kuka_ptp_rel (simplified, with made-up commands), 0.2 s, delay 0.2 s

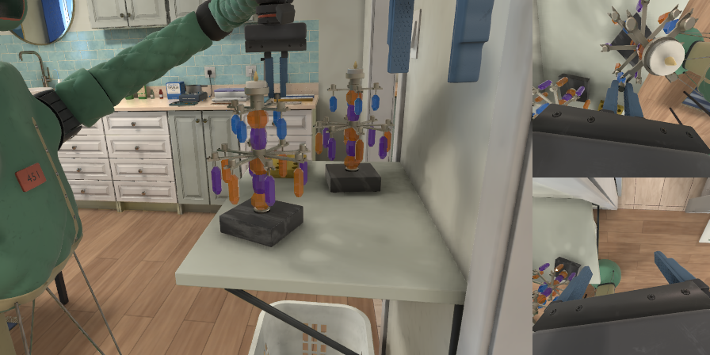R joints -24 133 33 93 128 -89 24, 731 -447 325, 0 0 -100, 0 -100 0, 110. L joints 119 26 -92 105 -62 93 -18, 642 -41 263, 0 0 -100, -99 14 0, 12. Torso joints 475. Base. Camera 552 -799 345, 8 94 -32, 99 -9 -4

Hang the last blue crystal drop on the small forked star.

L: PTP_REL {A1 -0.02, A2 -0.43, A3 0.09, A4 0.23, A5 0.05, A6 -0.25, A7 0.62}
L: GRIP(9.1)
